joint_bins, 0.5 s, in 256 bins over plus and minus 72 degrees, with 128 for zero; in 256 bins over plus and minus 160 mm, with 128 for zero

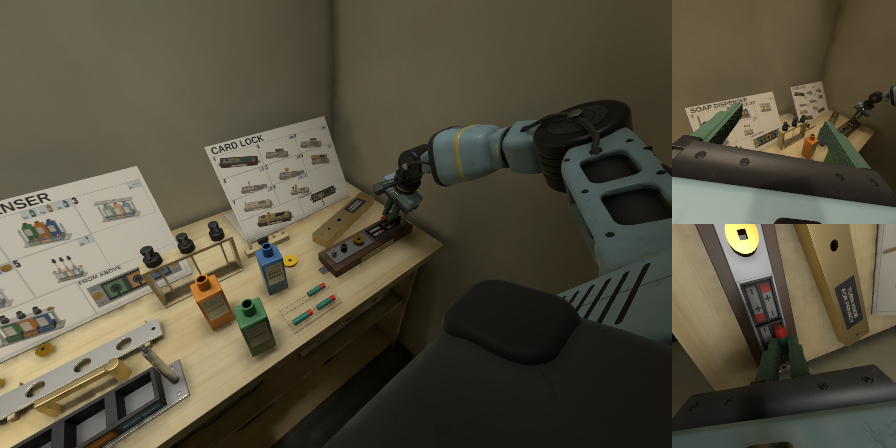R joints -47 119 39 70 -67 45 -90, 573 -566 78, 29 -1 -96, 96 -1 29, 13. L joints 43 51 18 133 -96 56 -9, 474 283 421, 76 -65 -7, -65 -75 -14, 110. Torso joints 425. Base. Head -38 40. Camera 172 -52 563, 61 -47 -64, -61 -79 0

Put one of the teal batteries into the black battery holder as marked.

120 127 137 119 143 133 113 25 128 128 128 128 128 128 128 255 128 128 128 128 128 128
